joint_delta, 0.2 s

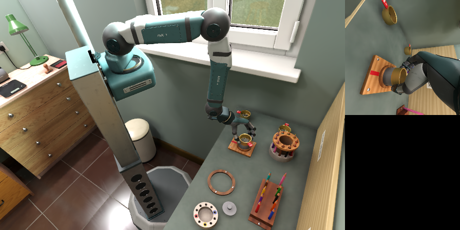R joints 37 79 107 -53 -46, 444 -307 64, -1 -54 -84, 100 -3 0, 49, tips 15 13 124, 21 78 125, 4 77 125. Torso joints 980. Base. Camera -44 -743 850, 23 69 -69, 89 -44 -13

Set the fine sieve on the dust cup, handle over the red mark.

R500483516501500504t500497500i500503500m500504500 B500500500
